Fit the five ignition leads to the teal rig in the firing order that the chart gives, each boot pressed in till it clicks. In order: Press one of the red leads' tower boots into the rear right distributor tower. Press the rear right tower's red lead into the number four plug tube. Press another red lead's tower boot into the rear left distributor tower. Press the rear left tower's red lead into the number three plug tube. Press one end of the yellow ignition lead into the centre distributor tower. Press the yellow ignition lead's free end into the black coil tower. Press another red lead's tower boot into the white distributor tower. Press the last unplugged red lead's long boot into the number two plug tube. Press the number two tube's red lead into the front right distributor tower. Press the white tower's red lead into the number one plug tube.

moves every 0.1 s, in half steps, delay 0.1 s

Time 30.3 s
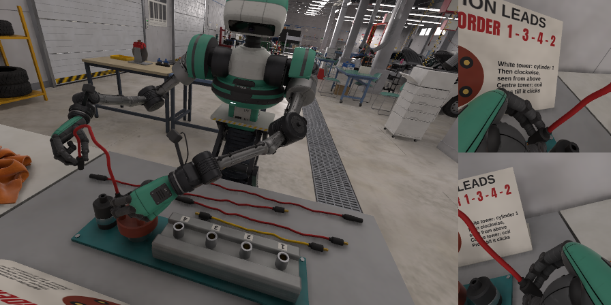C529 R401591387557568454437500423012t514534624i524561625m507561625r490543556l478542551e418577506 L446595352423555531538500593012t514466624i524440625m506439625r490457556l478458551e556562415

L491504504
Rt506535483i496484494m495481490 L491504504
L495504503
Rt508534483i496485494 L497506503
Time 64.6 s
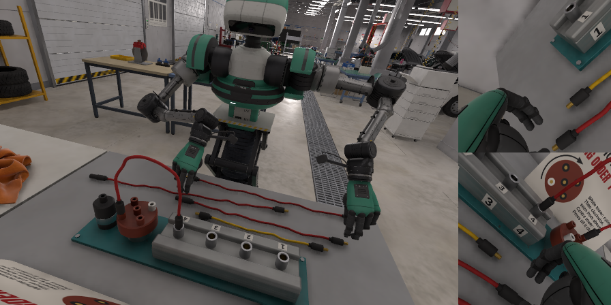C529 R480610393485599504475500403032t515523624i524570625m506570625r490540566l478539560e430576472 L598611362515599496527500596032t515477625i524430626m506429625r490460566l479461560e647530449

R502518500 L489516507
R504532499 L484530510500498500500
R504542499500498500500 L480538511
R504544499 L484540508
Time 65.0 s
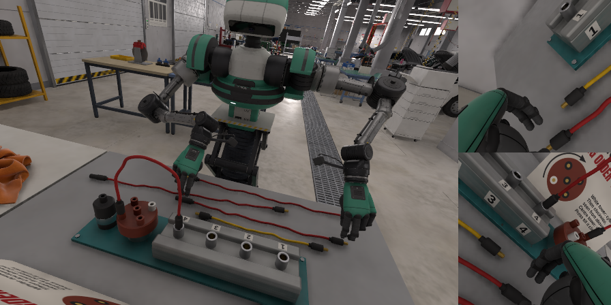C529 R480614392485599504475500403032t515523624i524570625m506570625r490540566l478539560e431577473 L597614363515599496527500596032t515477625i524430626m506429625r490460566l479461560e646531448

R500538500 L489538505
R498530500 L499534502
R496526501 L502530501
R498520500 L502520500
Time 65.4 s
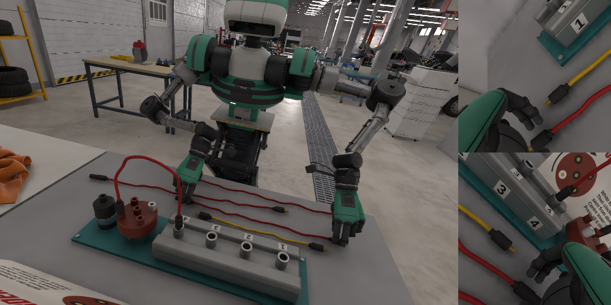C529 R480622392485599504476500403032t515523624i524570625m506570625r490540566l478539560e432579474 L594622365515599496526500596032t515477625i524430626m506429625r490460566l479461559e645533445

R498514500 L502512500
L502506500
L500502500
hold
